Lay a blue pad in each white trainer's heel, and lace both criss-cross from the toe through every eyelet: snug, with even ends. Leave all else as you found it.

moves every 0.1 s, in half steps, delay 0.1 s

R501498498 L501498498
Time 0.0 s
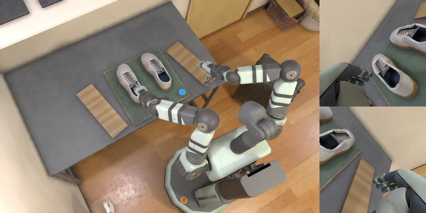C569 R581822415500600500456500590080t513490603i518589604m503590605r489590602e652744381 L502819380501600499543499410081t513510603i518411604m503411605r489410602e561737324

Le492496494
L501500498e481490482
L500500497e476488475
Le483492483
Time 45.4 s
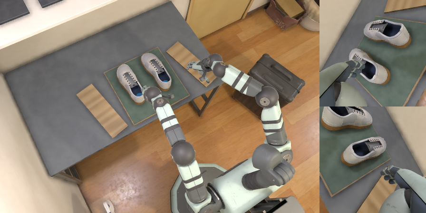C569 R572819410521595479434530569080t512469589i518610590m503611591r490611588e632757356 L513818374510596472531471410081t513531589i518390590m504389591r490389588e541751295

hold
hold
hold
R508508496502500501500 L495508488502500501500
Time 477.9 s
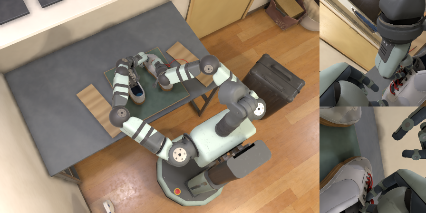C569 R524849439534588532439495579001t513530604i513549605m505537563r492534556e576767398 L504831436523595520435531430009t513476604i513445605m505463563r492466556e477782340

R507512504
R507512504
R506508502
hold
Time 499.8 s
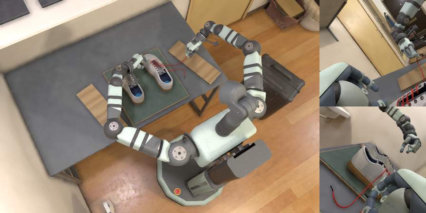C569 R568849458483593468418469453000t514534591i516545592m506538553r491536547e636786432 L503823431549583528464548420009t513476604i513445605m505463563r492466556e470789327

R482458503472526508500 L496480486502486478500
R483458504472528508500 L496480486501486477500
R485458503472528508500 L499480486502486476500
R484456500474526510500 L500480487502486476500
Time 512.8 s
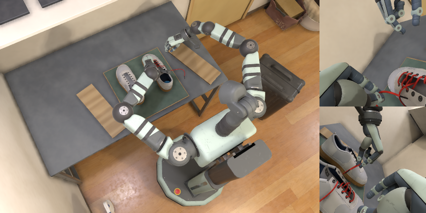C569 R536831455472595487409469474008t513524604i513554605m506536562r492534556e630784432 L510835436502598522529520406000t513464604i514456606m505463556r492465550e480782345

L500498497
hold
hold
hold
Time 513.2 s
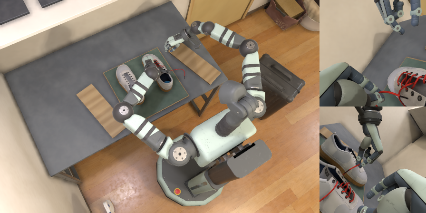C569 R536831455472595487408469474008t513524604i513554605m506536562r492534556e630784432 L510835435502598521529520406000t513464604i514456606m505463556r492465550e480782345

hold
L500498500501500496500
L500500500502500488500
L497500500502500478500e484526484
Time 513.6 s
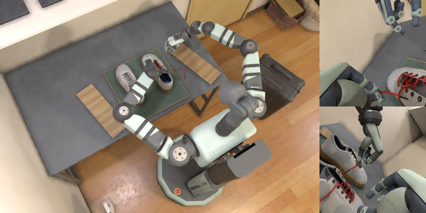C569 R536831455471595487408469474008t513524604i513554605m506536562r492534556e630784432 L511835436504598521530519406000t513464604i514456606m505463556r492465550e480782345

R500498497503500500500 L493502499501500470500
L492502501502500466500
R500498497500500500500 L494504501504500464500
L494504501502500466500
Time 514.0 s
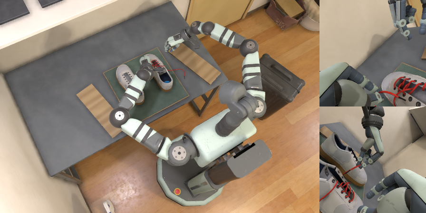C569 R536831455472595488408469474008t513524604i513554605m506536562r492534556e630783432 L510835436525594523533514407000t513464604i514456606m505463556r492465550e477787341

L494506501503500471500
L497508500502498481500
L501512498500500490500
hold
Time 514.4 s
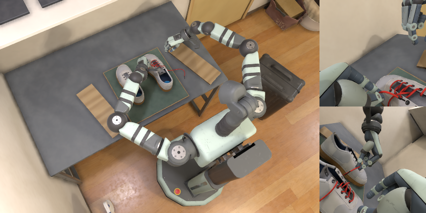C569 R536831455472595488408469474008t513524604i513554605m506536562r492534556e630784432 L509837437541588524535509407000t513464604i514456606m505463556r492465550e474792337

L501502498500500500500
hold
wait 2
L504500498
L506502499
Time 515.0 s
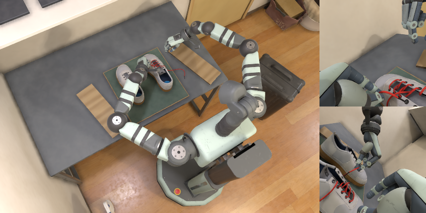C569 R536831455472595488408469474008t513524604i513554605m506536562r492534556e630784432 L509838437542588524535508407000t513464604i514456606m505463556r492465550e474793337

hold
L503500497
L503500497
L503502497
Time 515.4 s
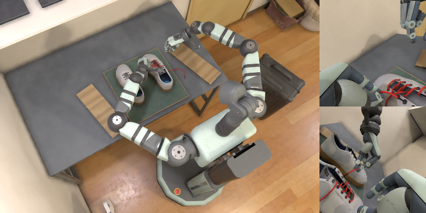C569 R536831455472595488408469474008t513524604i513554605m506536562r492534556e630784432 L510838437542588524535508407000t513464604i514456606m505463556r492465550e474793337

L504504498
L504506498
L507506498
L507506498
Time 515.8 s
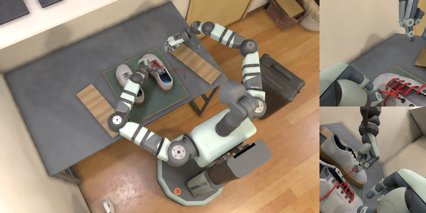C569 R536831455472595488408469474008t513524604i513554605m506536562r492534556e630784432 L511839437542588524535508407000t513464604i514456606m505463556r492465550e474793337

hold
hold
hold
hold
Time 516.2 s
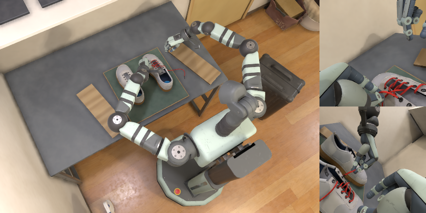C569 R536831455472595488408469474008t513524604i513554605m506536562r492534556e630784432 L511840437542588524535508407000t513464604i514456606m505463556r492465550e474794338

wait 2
L498500499502502504500
L497500497504506508500
L495502496507510516500
L495506496509514523500
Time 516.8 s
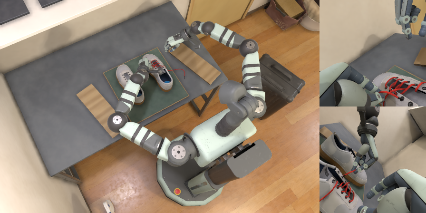C569 R536831455472595488408469474008t513524604i513554605m506536562r492534556e630784432 L511840437540589524533510406000t513464604i514456606m505463556r492465550e474794337

L495512496511516527500
L497514497514516527500e496516492
L500514497511514522500e497516497
L503512497507510516500e497512500
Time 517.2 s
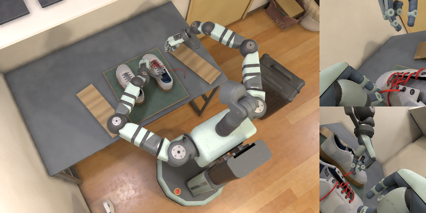C569 R536831455472595488408469474008t513524604i513554605m506536562r492534556e630784432 L510843437526592528520523405000t513464604i514456606m505463556r492465550e473795336

L508506499505506509500
L511506499502502504500
L513506497500496497500
L511504496498490493500
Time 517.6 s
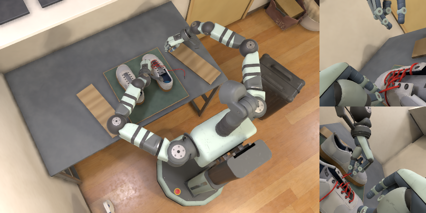C569 R536831455472595488408469474008t513524604i513554605m506536562r492534556e630783432 L511845437520593530514528405000t513464604i514456606m505463556r492465550e473796336

L508500494496482489500
L506500492496476486500
L505498488496472486500
L503500490493472489500
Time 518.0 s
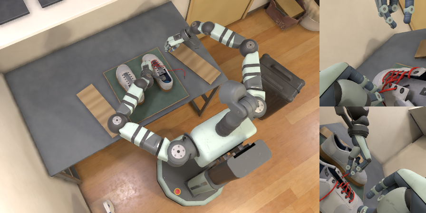C569 R536831455472595488408469474008t513524604i513554605m506536562r492534556e630783432 L512846436524592531529524407000t513464604i514456606m505463556r492465550e474797337

L504498493494478495500
L502498494495484496500
hold
L500498497
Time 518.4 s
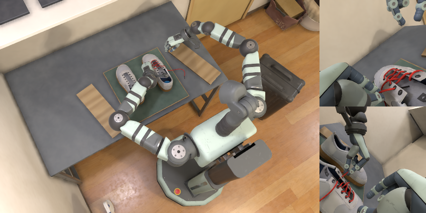C569 R536831455472595488408469474008t513524604i513554605m506536562r492534556e630783432 L513846435524592531543518412000t513464604i514456606m505463556r492465550e475795340

hold
hold
L503498500
L506500499
L506500499
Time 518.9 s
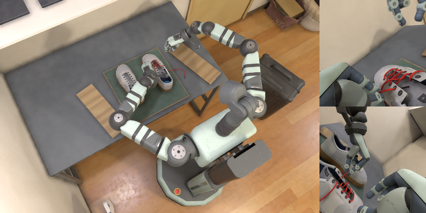C569 R536831455472595488408469474008t513524604i513554605m506536562r492534556e630783432 L513846435524592530543518412000t513464604i514456606m505463556r492465550e475795340

L506500499
hold
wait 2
Lt500494498i501505498
Lt500500499i500500499m500500503r500500502
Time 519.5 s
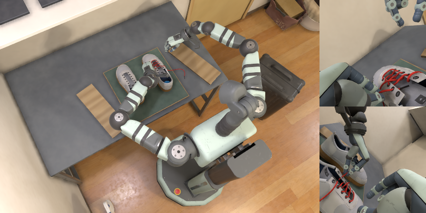C569 R536831455472595488408469474008t513524604i513554605m506536562r492534556e630783432 L514846435524592530543518412000t513464604i514456606m505463556r492465550e476795341

Lt500507500i499494500m500500505r500501505
Lt500510500i499492500m500500505
Lt500509500i499492500m500500504r500501504
Li499496500
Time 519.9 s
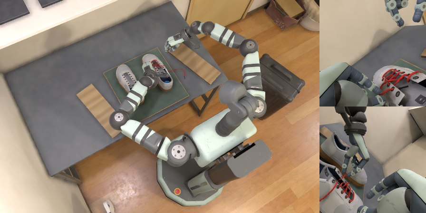C569 R536831455472595488408469474008t513524604i513554605m506536562r492534556e630783432 L514846435524592530543518412001t513471604i513450605m505463561r492466554e476795341

Lt500502500
hold
L500494497
L498486496
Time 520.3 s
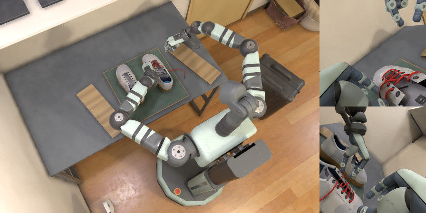C569 R536831455472595488408469474008t513524604i513554605m506536562r492534556e630783432 L514846435524592530543518412006t513474604i513448605m505463562r492467556e476795341

L499478494
L499474494499500502500
L504474495495498506500
L513478503490496512500e525476539
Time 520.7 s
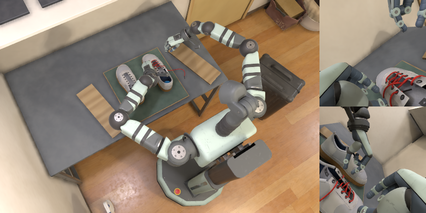C569 R536831455472595488408469474008t513524604i513554605m506536562r492534556e630783432 L513842434523593530543518412006t513474604i513448605m505463562r492467556e476793340

L524486509483494520500e544472563
L529490511480492525500
L532492511478490526500
L532494511476490526500e587450574
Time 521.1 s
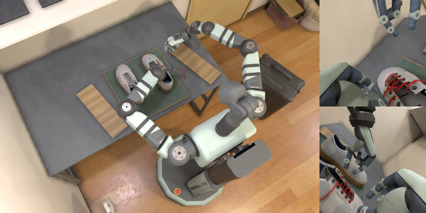C569 R536831455472595488408469474008t513524604i513554605m506536562r492534556e630784432 L517840436508598519546513412006t513474604i513448605m505463562r492467556e484787351

L532494511476490526500e597444567
L528494510478490526500e599450556
L522500508482492522500e584470543
L515506504489496514500e555490527
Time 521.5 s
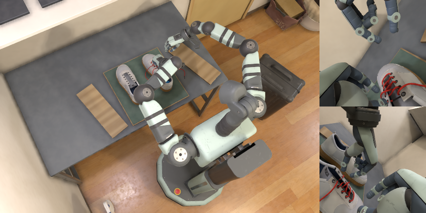C569 R536831455471595488408469474008t513524604i513554605m506536562r492534556e630784432 L523839438489599503550508414006t513474604i513448605m505463562r492467556e502776364

L506510499e527500514
R498500496 Le512500505
hold
hold
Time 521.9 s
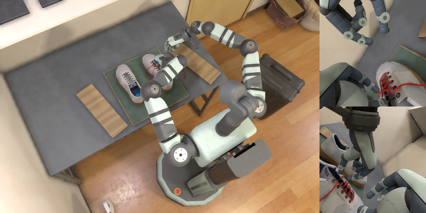C569 R536831455472595488408469474008t513524604i513554605m506536562r492534556e630784432 L524841438485599499551507414006t513474604i513448605m505463562r492467556e510774367

hold
L503502497498500506500t499497500i500502500
L504504498494502511500t500496499i501504499m500500499r500500499e532490511
L507508498486504520500t500499500i500501500m500500501r500499500
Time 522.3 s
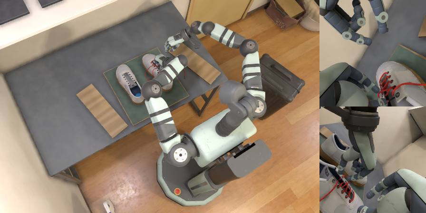C569 R536831455472595488408469474008t513524604i513554605m506536562r492534556e630784432 L524842438482598498550507414004t513473604i513449605m505463562r492467556e511774368

L508510499483506527500t500499500i500501500m500500501e570492522
L510514498480508530500t500496499i500504499m500500499r500500499e580498522
L507516498483506530500t500501500i500499500m500500499r500501500e580504519
L503516497488504521500t500497499i500504499r500500499e558510514
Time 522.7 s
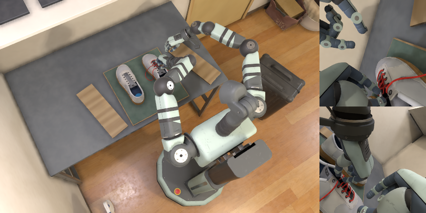C569 R536831456471595488408469474008t513524604i513554605m506536562r492534556e630784432 L525844438467594488546505411001t513471604i513451605m505463562r492466555e524772372

L498516496493502512500t500502501i500498501m500500501r500500501e535512511
L491514498498502506500t500499500i500501500r500499500e513510506
L490514500t500501501i500498501r500500501
L491512498500500500500
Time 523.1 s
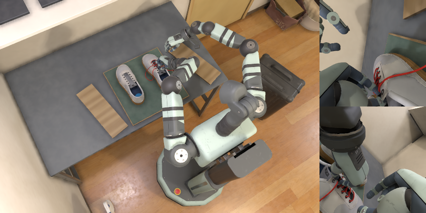C569 R536831455471595488408469474008t513524604i513554605m506536562r492534556e630784432 L525847438456588483543505410000t513471604i513452605m505463562r492466555e532773374

L493512496
L494512495
L494512495
L497508495
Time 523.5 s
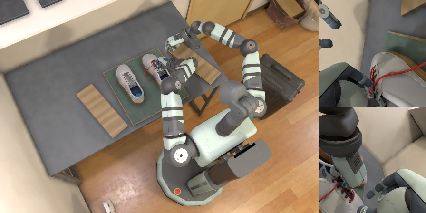C569 R536831455471595488408469474008t513524604i513554605m506536562r492534556e630784432 L523850438456588483543505410001t512471604i513450606m505463563r492466556e532775374

hold
Lt500501500
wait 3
L498498496t501500500
L497498495
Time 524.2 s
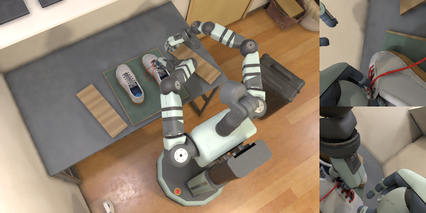C569 R536831455471595488408469474008t513524604i513554605m506536562r492534556e630784432 L523851438456588483543505410002t512471604i513450606m505463563r492466556e531775374

hold
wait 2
L500500497t500497500i500505500
Lt500495500i501506500
Li501507499
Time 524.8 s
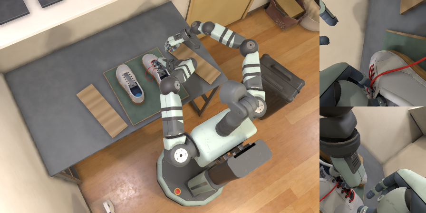C569 R536831455471595488408469474008t513524604i513554605m506536562r492534556e630784432 L523851438456588483543505410001t513471604i513451606m505463563r492466556e531775374

Lt500495500i501507498
L500498497501500498500t500495500i501506498
L500496497504502493500t500495500
L501494496507504485500t500494500
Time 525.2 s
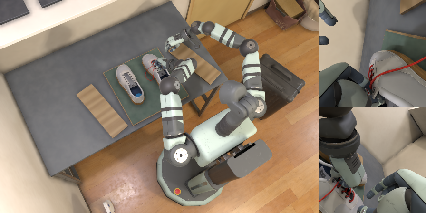C569 R536831455471595488408469474008t513524604i513554605m506536562r492534556e630784432 L523851438456588484543505410000t512466605i514458605m505463563r492466556e531775374

L501490496512504476500t500493499i500503499
L499488494515504469500
L498486493518506466500
L499488492518506466500t501492498i500503499
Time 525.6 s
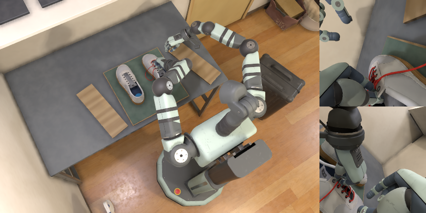C569 R536831455471595488408469474008t513524604i513554605m506536562r492534556e630784432 L523850438470595491542505409000t512464606i514457605m505463563r492466556e520771370

L499486492518508466500t502488496i501507497m500500498r500500498
L499488494520510467500t502487496i501508497m500500497e415510456
L498490496520512467500r500500497
L498492496521514468500m500500497
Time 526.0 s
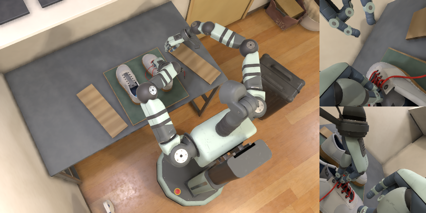C569 R536831455471595488408469474008t513524604i513554605m506536562r492534556e630784432 L524847437491600503538506408000t511463605i514456606m505463562r492466555e503769362

L499490494523514469500r500500498
L501490496523512469500m500500497r500500498
L504490498524508471500r500500498
L506490499526506472500m500500497r500500498
